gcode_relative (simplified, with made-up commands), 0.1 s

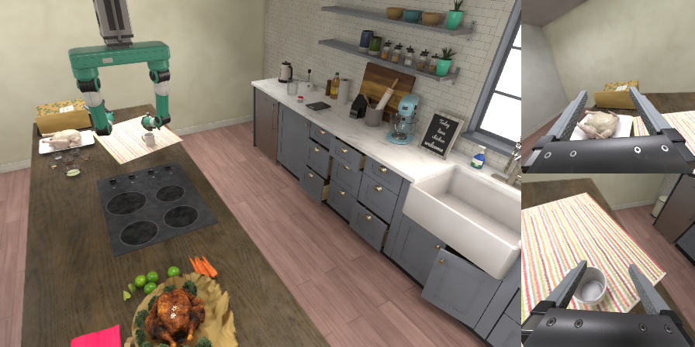R 428 -178 1054, 74 -30 -60, -39 -92 -3, 80. L 498 211 1292, 92 37 8, 38 -92 -10, 80. Base. Camera -2092 250 2190, 74 -41 -54, -48 -88 1

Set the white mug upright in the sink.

T1 G91 G1 X-1.2 Y1.4 Z-0.7 A1.0 B3.3 C-0.5 S56.3
